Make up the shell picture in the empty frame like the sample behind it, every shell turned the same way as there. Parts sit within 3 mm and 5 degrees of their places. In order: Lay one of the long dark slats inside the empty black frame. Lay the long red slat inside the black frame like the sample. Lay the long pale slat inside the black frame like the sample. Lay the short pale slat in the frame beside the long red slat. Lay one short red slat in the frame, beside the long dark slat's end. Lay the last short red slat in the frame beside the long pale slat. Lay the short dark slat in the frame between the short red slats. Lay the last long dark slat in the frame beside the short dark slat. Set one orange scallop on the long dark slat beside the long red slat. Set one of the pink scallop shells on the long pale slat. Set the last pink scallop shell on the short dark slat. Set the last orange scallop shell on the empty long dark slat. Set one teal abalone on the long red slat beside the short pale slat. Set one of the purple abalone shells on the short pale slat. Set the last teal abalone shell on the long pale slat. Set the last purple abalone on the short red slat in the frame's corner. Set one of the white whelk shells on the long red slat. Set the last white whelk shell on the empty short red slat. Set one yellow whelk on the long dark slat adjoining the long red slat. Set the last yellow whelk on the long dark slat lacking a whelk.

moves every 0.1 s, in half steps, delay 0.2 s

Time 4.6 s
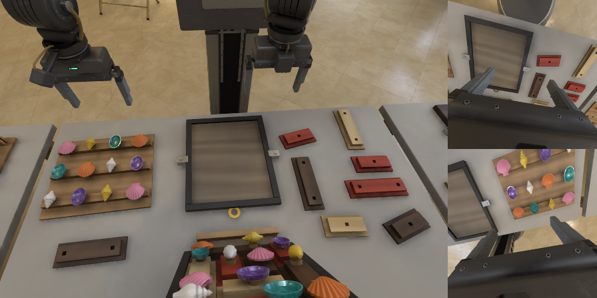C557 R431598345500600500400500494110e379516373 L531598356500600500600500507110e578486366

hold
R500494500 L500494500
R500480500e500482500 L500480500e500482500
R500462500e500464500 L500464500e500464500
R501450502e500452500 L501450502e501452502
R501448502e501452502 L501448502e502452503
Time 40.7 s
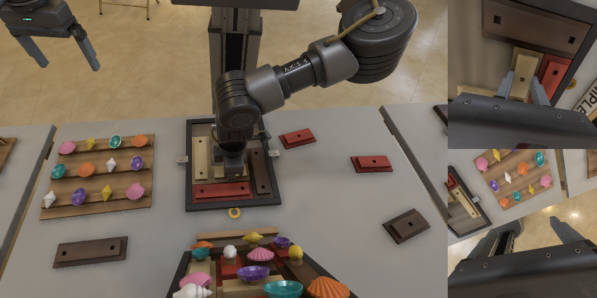C557 R416583359500600500400500509110e369501395 L507648326500600500508500400035e561553336

hold
hold
L500500500
L503490501
L503474501
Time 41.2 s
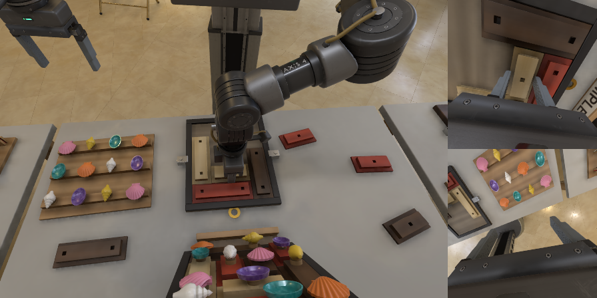C557 R416583359500600500400500509110e369501395 L507648325500600500508500400047e561553336

L524464502
L560462505
L598472507
L620484508500502500500e617480496
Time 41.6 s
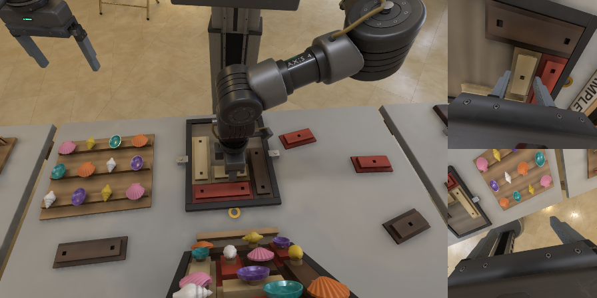C557 R415583359500600500400500509110e369501395 L510643326500600500508500400047e568549334

L627494509e619482504
L628498511
L628500511
L628500511502502499500
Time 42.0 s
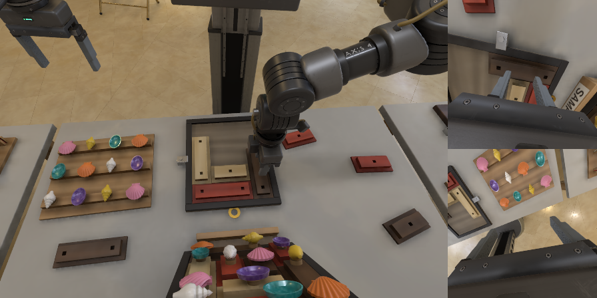C557 R416583359500600500400500509110e369501395 L535640328500600499507500400047e593546335

L629500510
L628500511500502500500e611484546
L626500512
L625500510500502500500
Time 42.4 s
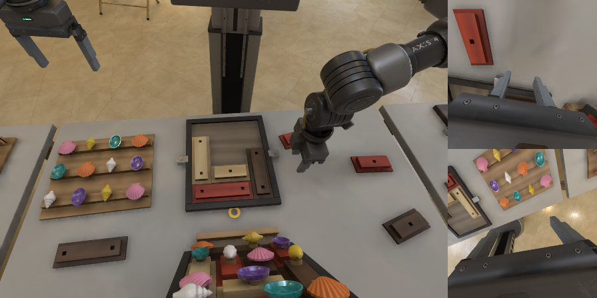C557 R416583359500600500400500509110e369501395 L562640330500600500506500400047e618544344

L625500510
L629500510
L628502511501502497500e582484573
L623504511
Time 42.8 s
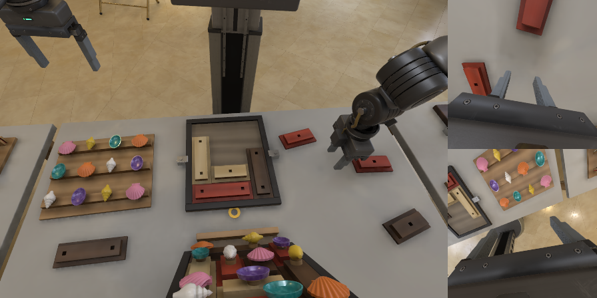C557 R416583359500600500400500509110e369501395 L584640332499600500505500400047e634542354

L605508507
L581514505500500500500
L549516502
L522518502
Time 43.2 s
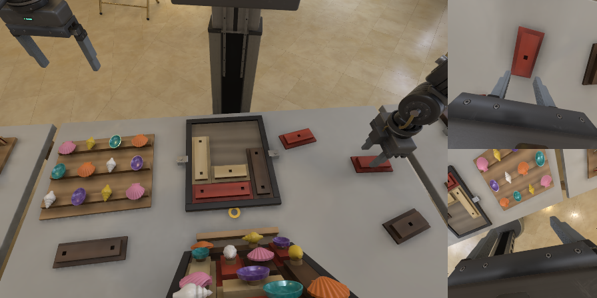C557 R416583359500600500400500509110e369501395 L612641335500600500504500400047e650540371

L503516501
L498512501
L498506501
L500504500
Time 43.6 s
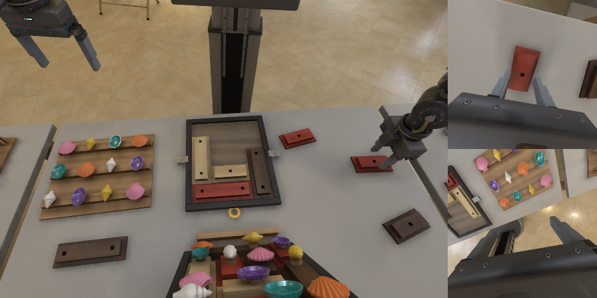C557 R416583359500600500400500509110e369501395 L616644335500600500504500400047e651542372

hold
hold
hold
L500510500
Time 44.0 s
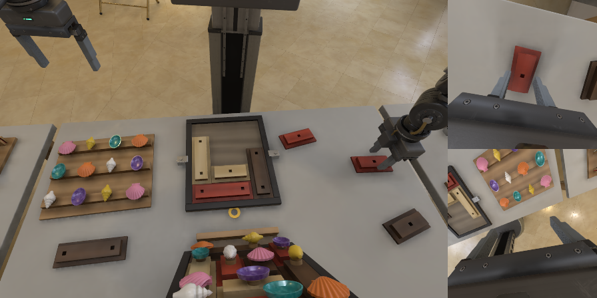C557 R416583359500600500400500509110e369501395 L616645335500600500504500400047e651542372

L500520500
L500522500
L500516500
L500510500
L500504500500500500484
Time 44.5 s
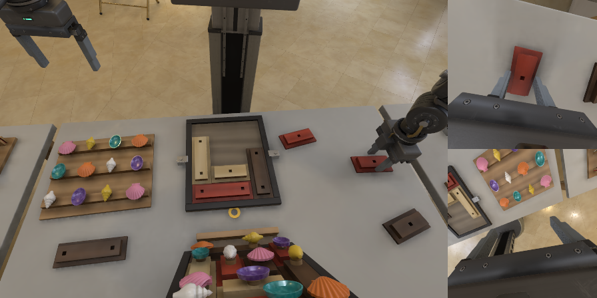C557 R416583359500600500400500509110e369501395 L616649335500600500504500400047e650544371

hold
L500500500
hold
L500498500
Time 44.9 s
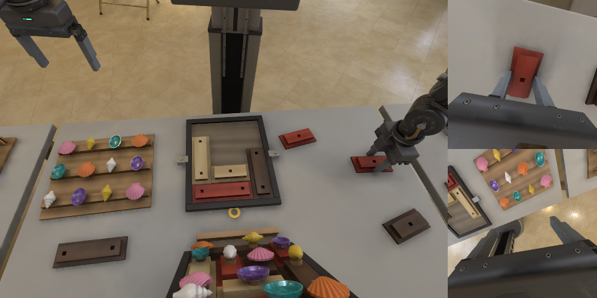C557 R416583359500600500400500509110e369501395 L616650335500600500504500400038e650545371

L500482500
L496464500500502500500
L471446510500514500500e500472496
L442442519500530500500e490466483
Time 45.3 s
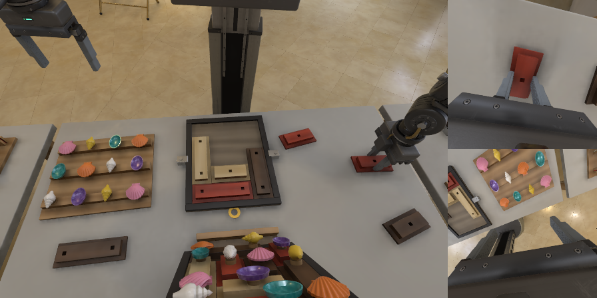C557 R416583359500600500400500509110e369501395 L616649335500600500504500400035e650544371

L408456529500544500500
L386478534500554500500
L375494538500560500500
L373500539500566500500
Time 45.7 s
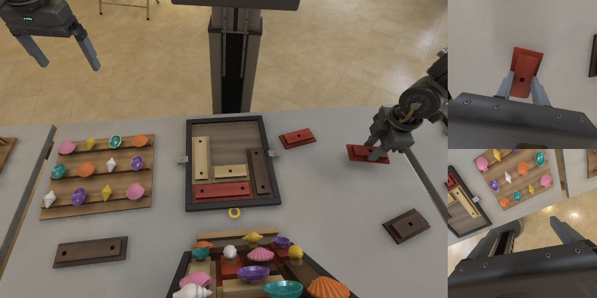C557 R416582359500600500400500509110e369501395 L602638339500600500480500402035e646539365

L373500539503568501500
L373500539503568501500e391510421
L376498540500568500500e378508426
L373498539500568500500e366512433
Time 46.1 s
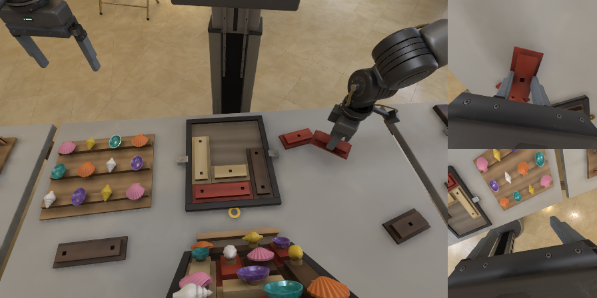C557 R416583359500600500400500509110e369501395 L575637347500600500437500422035e626542348

L375500538500564500500e358514444
L374500541501562502500e348500455
L379504538501558502500e344488468
L384508535500550500500e356498480
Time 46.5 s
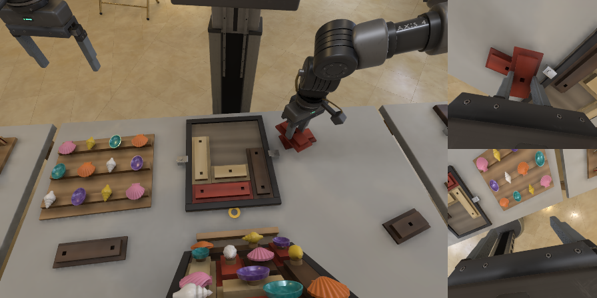C557 R416583359500600500400500509110e369501395 L549638355501600500408500460035e597543336

L411518530500532500500e391516495
L440526520501518502500e431528504
L471524510e466522505
L492520502
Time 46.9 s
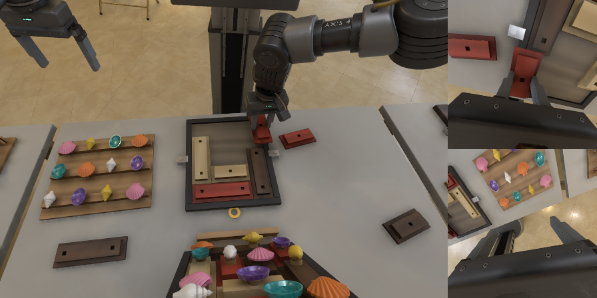C557 R415583359500600500400500509110e369501395 L528640362501600500400501490035e573545333

L500512500
L500508500
L500506500
hold
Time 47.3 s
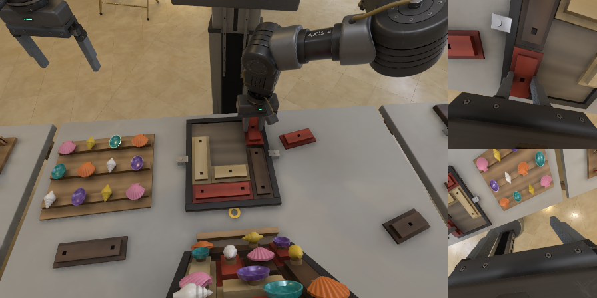C557 R416583359500600500400500509110e369501395 L525644362500600501400500492035e572548334

hold
hold
L500502500
L497504499
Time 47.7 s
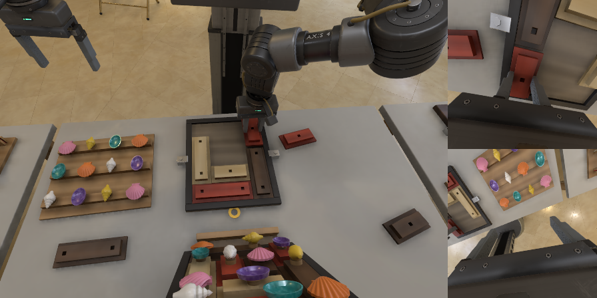C557 R416583359500600500400500509110e369501395 L525645362500600500400500492035e572548334

L497508499
L500510500
L503510501
L503508501
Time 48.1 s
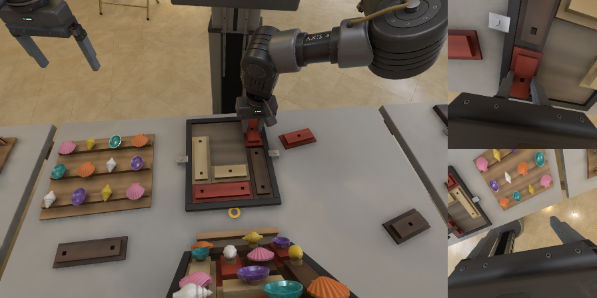C557 R416583359500600500400500509110e369501395 L525646362500600501400500492035e572549334

L503508501
hold
L500502500
hold
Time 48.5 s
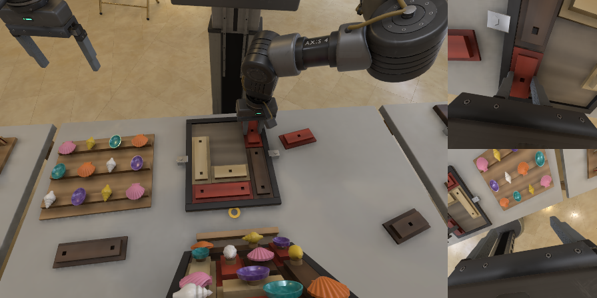C557 R416583359500600500400500509110e369501395 L525648362500600500400500492035e572551334

hold
L500502500500500500512
hold
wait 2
L503490501500504500500
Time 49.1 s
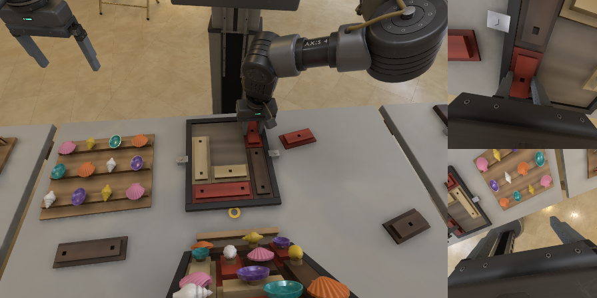C557 R416583359500600500400500509110e369501395 L525648362500600500400500492047e572551334

L507470501498512501500
L527460499498534501500
L561462493500566500500
L587476492502592499500
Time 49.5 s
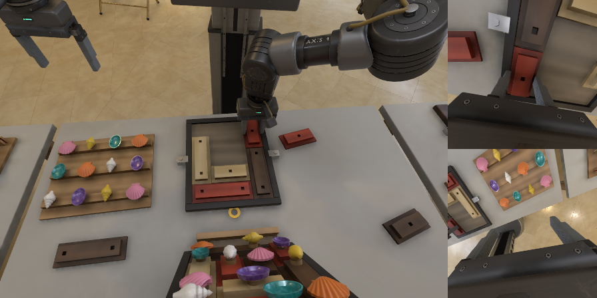C557 R416583359500600500400500509110e369501395 L526644362499600500400499498047e574547334

L596488492500602500500
L598496491500606500500e600484515
L598502491500608500500e604484522
L590508493500594500500e601494528
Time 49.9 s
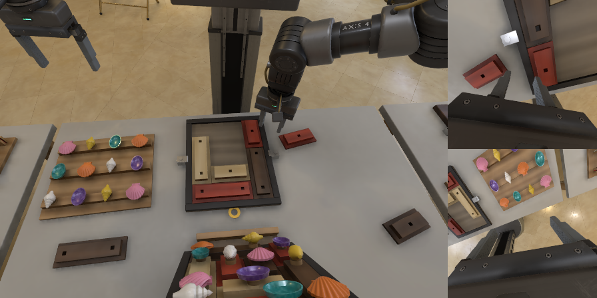C557 R416583359500600500400500509110e369501395 L544640361500600500419500559047e594542335

L578514495500570500500
L555518496500542500500
L526518497500518500500
L506516499
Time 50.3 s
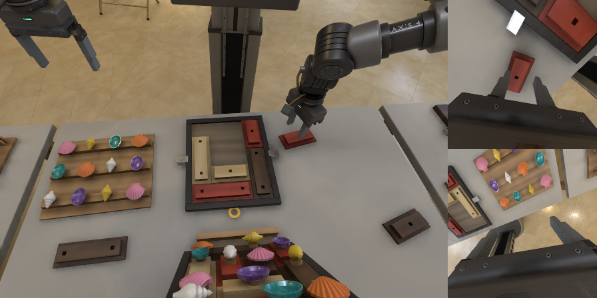C557 R416583359500600500400500509110e369501395 L562642359500600500467500594047e612542341

L497512499
L497508499
hold
hold
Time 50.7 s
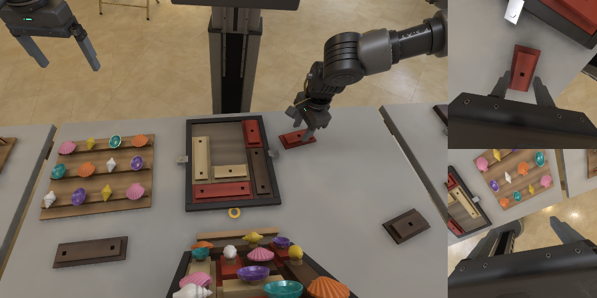C557 R415583359500600500400500509110e369501395 L563645359500600500471500596047e613544341

hold
hold
hold
L503510501
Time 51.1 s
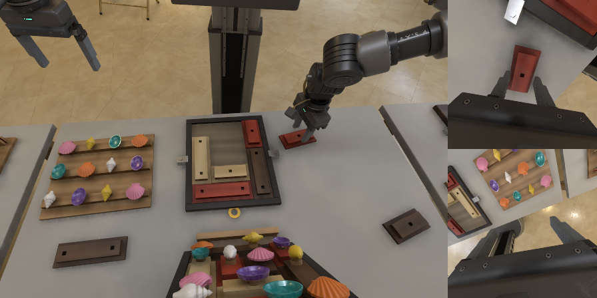C557 R416583359500600500400500509110e369500395 L563645359500600500471500596047e613545342

L504520500
L503524501
L500518500
L500510500
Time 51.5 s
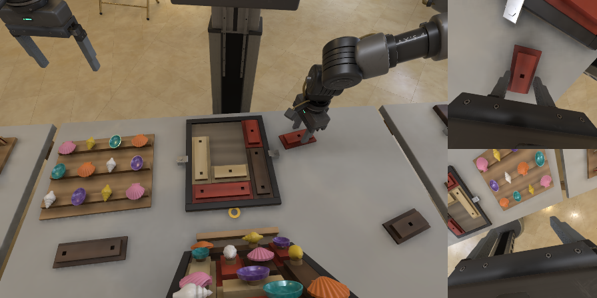C557 R416583359500600500400500509110e369501395 L564647359500600500471500596047e614546342

L499504498500500500484
hold
L500500500
hold
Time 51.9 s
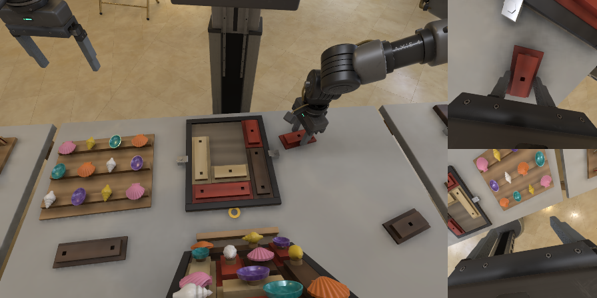C557 R416583359500600500400500509110e369500395 L564650359500600500471500596047e614548342

L500498500
L500482500
L496464500500496500500
L472448495500482500500
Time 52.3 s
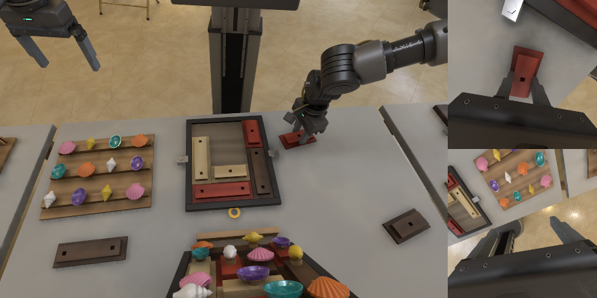C557 R416583359500600500400500509110e369501395 L564649359500600500471500596035e614547342

L441442489500464500500
L405456482499444498500e395462460
L382478477499428498500e374480463
L372492476500420500500e371494474
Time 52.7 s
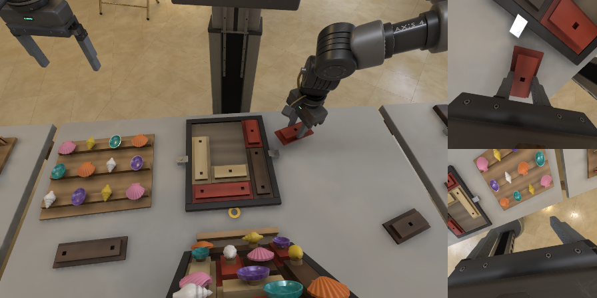C557 R416582359500600500400500509110e369500395 L556639357500600500454500589035e608541339

L372498476500416500500
L372500476500414500500
L372500476499416503500
L374504477498424501500
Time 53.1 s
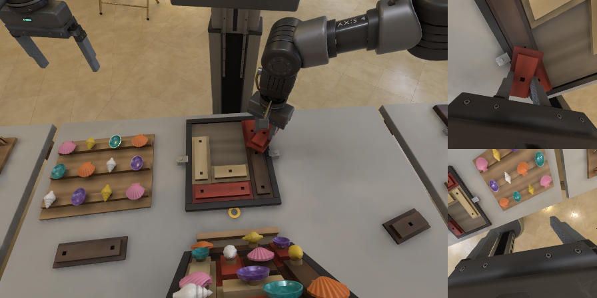C557 R416583359500600500400500509110e369501395 L526637351501600500410501543035e576540333

L383508479498434501500
L408518483500454500500
L438526487498474501500
L469526494498490501500
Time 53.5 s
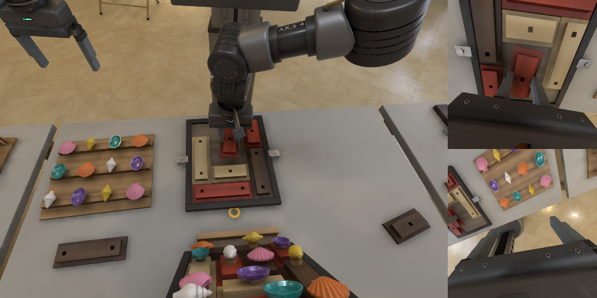C557 R415583359500600500400500509110e369501395 L504639347500600500400500500035e559543335

L492518498
L502512499
L503510501501500502500
hold
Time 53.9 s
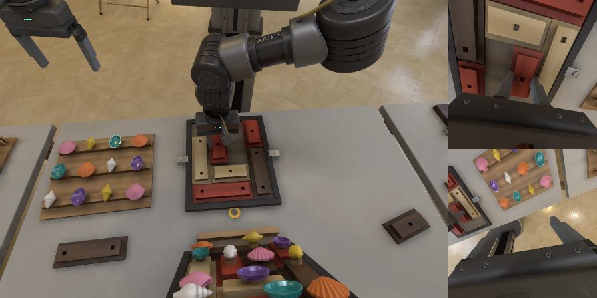C557 R416583359500600500400500509110e369501395 L498643346500600500400500492035e551548337

L502502499
hold
hold
L500500500
hold
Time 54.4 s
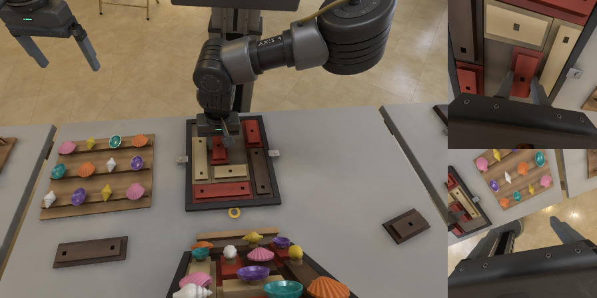C557 R416583359500600500400500509110e369501395 L498645346500600500400500492035e552549337

hold
L502500503
L503500505
hold
L501504502
L501508502
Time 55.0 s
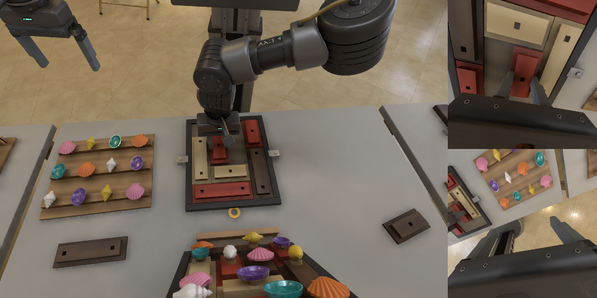C557 R416583359500600500400500509110e369501395 L498645346500600500400500492035e552549337

L500510500
L500510500
L499510498
L499508498
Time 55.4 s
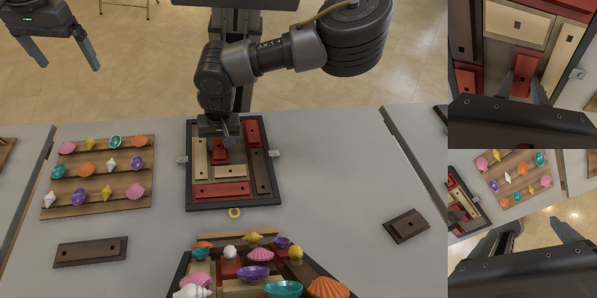C557 R416583359500600500400500509110e369501395 L498647346500600500400500492035e552551337

L499504498
hold
hold
L500500500500500500512
hold
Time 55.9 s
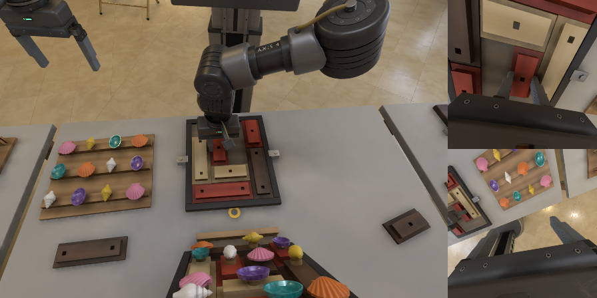C557 R416583359500600500400500509110e369501395 L498648346500600500400500492035e552551337

hold
hold
L500498500
L500484500
L510468497500504500500
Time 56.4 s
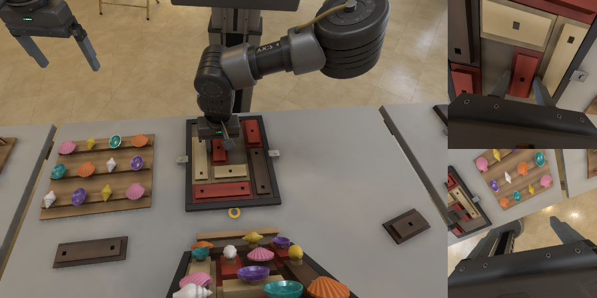C557 R416583359500600500400500509110e369501395 L498648346500600500400500492047e552551337

L540462482500510500500e540460485
L574466465499518498500
L600478453500526500500
L611490449500530500500
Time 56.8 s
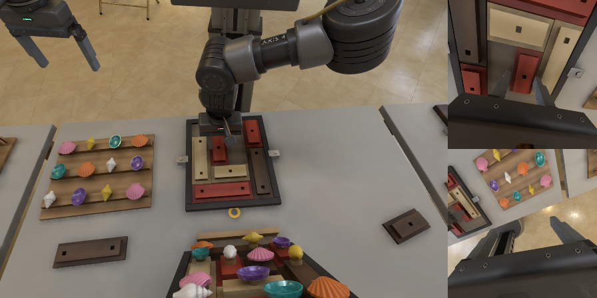C557 R415583359500600500400500509110e369501395 L503642344500600500400500497047e559544335

L618498445500532500500
L616500446500534500500
L614500445500536500500
L615498444500536500500e596474512
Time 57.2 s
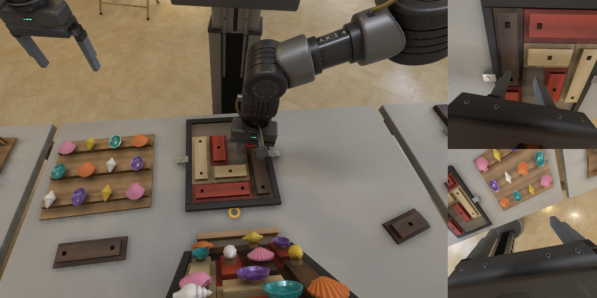C557 R416583359500600500400500509110e369501395 L527640333500600500402500519047e582540333

L616500446500538500500e586474514
L618500445500540500500
L616500446500540500500
L615498444499538498500
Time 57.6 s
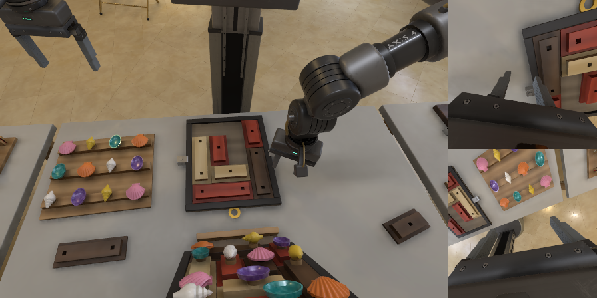C557 R416583359500600500400500509110e369501395 L551640322500600500411500545047e601535337

L615500447499538498500
L617500443500538500500e559502524
L615498444500538500500e552506523
L618500445500536500500e544512521
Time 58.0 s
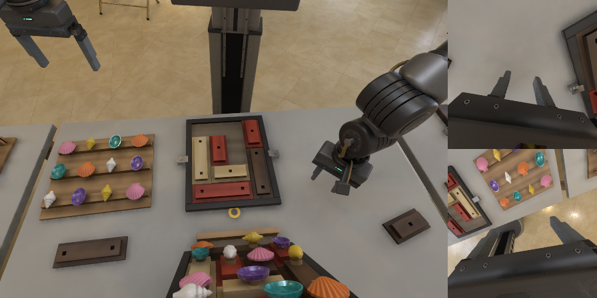C557 R416583359500600500400500509110e369501395 L575640310500600500426500568047e615533342

L614500445499534498500e528512514
L616500446499534498500e520518512
L612502446500532500500e506524506
L606506452500526500500e494528497
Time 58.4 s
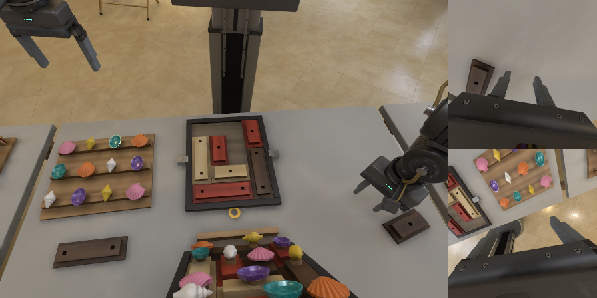C557 R416582359500600500400500509110e369501395 L600640299500600500446500584047e622536345

L583512460499518498500e482530496
L559516471499510498500
L531518485499506498500
L509514492
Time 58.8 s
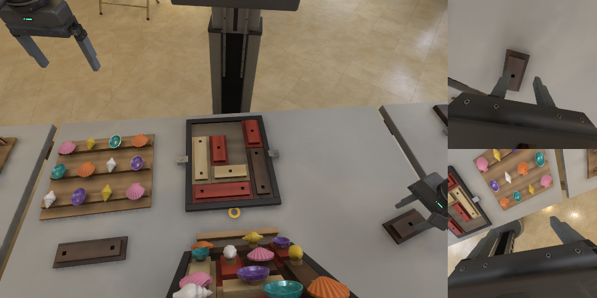C557 R416582359500600500400500509110e369501395 L620641290500600500460499592047e619542344

L499512498
L498510501
hold
L500504500
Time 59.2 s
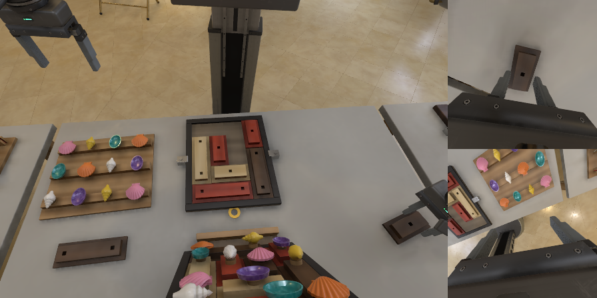C557 R416583359500600500400500509110e369501395 L622644288500600500462500592047e617545343

hold
hold
hold
L501510502
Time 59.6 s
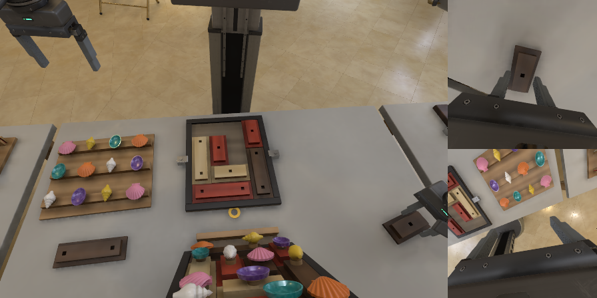C557 R416583359500600500400500509110e369501395 L622645288500600500462500592047e617545343

L503520501
L501524502
L500518500
L500510500
L499504498500500500484
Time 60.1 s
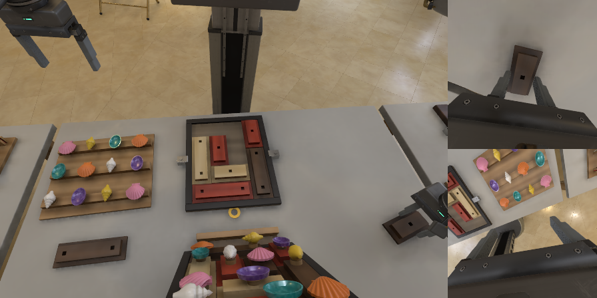C557 R416583359500600500400500509110e369501395 L623649288500600500462500592047e616549343

hold
L500500500
hold
L500496500
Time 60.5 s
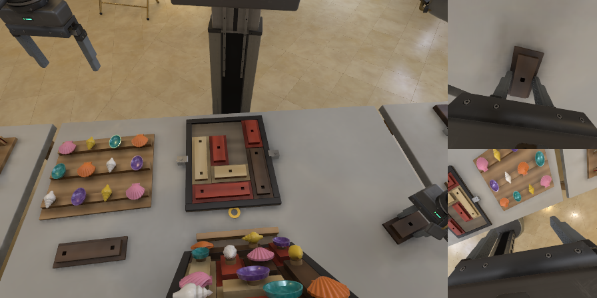C557 R416583359500600500400500509110e369501395 L623650288500600500462500592035e615549343

L500480500
L495462503500498500500
L472446516500490500500
L443440532500480500500
